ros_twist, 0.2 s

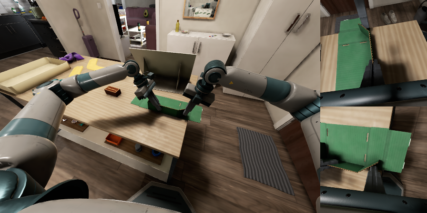R 536 -52 49, 3 24 -97, -18 -95 -24, 0. L 551 100 42, -9 -52 -85, -98 18 -1, 2. Base. Camera 134 15 495, 68 13 -72, 19 -98 0

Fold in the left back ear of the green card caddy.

right_twist: {linear: {x: 0.080, y: 0.075, z: 0.000}, angular: {x: 0.00, y: 0.00, z: 0.00}}
right_gripper: {position: 0.000}
left_twist: {linear: {x: 0.000, y: 0.000, z: 0.000}, angular: {x: 0.00, y: 0.00, z: 0.00}}
left_gripper: {position: 0.000}
cmd_vel: {linear: {x: 0.000, y: 0.000}, angular: {z: 0.00}}
